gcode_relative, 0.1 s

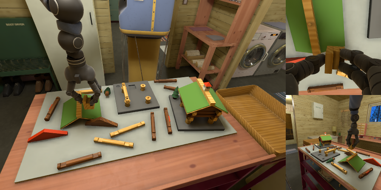R 820 -246 165, 1 0 -100, -16 99 0, 23, tips 0 -25 176, 15 21 178, -15 21 178. Base. Camera 1296 -7 617, -76 1 -65, -2 100 5

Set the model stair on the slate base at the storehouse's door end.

G91 G1 X-11.4 Y7.5 Z2.5 A-0.1 B0.0 C3.8 S8.4
